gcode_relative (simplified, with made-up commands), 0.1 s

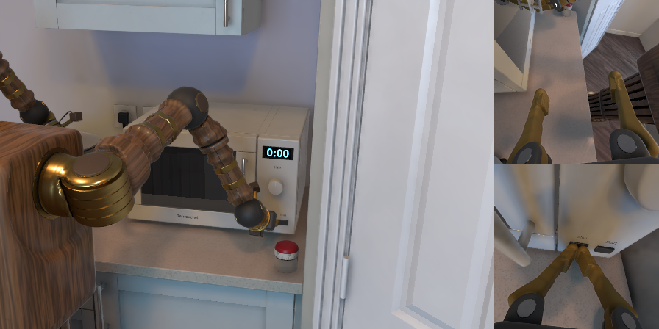R 602 -397 46, 85 1 -53, 1 -100 0, 0. L 442 52 206, -14 -77 -63, -90 -17 41, 100. Camera -711 -708 682, 91 26 -32, 28 -96 2

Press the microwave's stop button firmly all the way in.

T1 G91 G1 X0.1 Y0.4 Z0.1
T2 G91 G1 X0.0 Y0.1 Z0.0
